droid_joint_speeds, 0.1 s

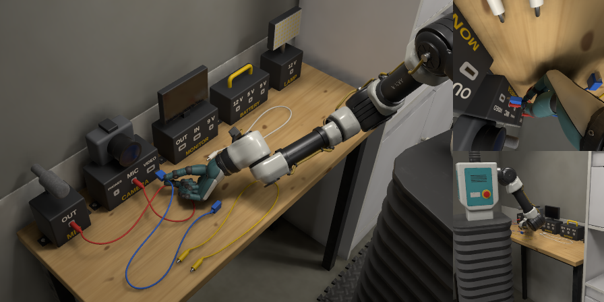R joints -12 31 89 -3 -25 -127, 464 -503 48, 91 -41 7, 14 14 -98, 0, tips 15 36 125, 16 53 126, 7 43 67, -10 41 60, -21 41 54. Torso joints 450. Base. Camera 796 346 1018, -36 -62 -69, -87 49 1

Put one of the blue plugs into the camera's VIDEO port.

[-0.05, 0.02, 0.07, -0.03, -0.03, 0.05, 1.00, 0.000, 0.000, 0.000, 0.000, 0.000, 0.000, 0.000, 0.000, 0.000, 0.000, 0.000, 0.000, 0.000, 0.000, 0.000, 0.000, 0.000, 0.000, 0.00]
